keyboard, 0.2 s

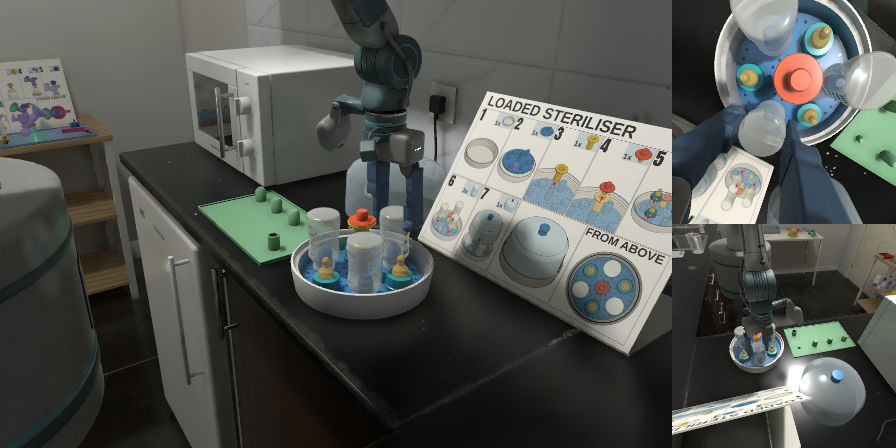R 75 358 827, 0 100 0, -75 1 66, 48. Camera 458, 0 41 91, 100 1 0

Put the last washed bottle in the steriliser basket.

> z11
